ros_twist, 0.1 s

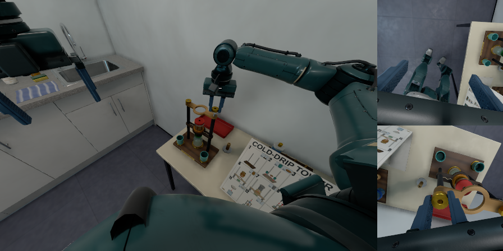R 470 -263 346, 0 0 -100, 51 86 0, 27. L 389 152 513, 0 0 -100, 33 -94 0, 110. Base. Head -18 45. Camera 107 -26 666, 67 -22 -71, -32 -95 0

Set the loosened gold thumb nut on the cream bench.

right_twist: {linear: {x: -0.048, y: 0.051, z: -0.003}, angular: {x: -0.01, y: 0.00, z: -0.74}}
right_gripper: {position: 0.000}
left_twist: {linear: {x: 0.000, y: 0.000, z: 0.000}, angular: {x: 0.00, y: 0.00, z: 0.00}}
left_gripper: {position: 0.110}
cmd_vel: {linear: {x: 0.000, y: 0.000}, angular: {z: 0.00}}
head: {pan: 0.00, tilt: 0.00}
